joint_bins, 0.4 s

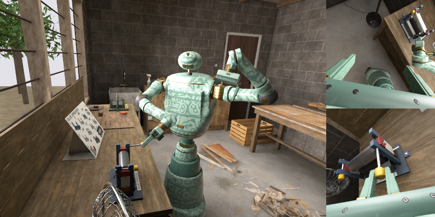R joints 82 -2 -97 76 60 -115 -2, 598 8 155, 79 -31 -54, -59 -64 -50, 20. L joints 102 71 -47 120 -132 143 1, 376 331 442, 40 -13 -91, 5 -99 16, 110. Torso joints 370. Base. Camera 1305 568 616, -82 -51 -27, -54 84 4

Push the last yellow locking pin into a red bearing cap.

128 129 128 129 127 129 127 0 128 128 128 128 128 128 128 255 128 128 128 128
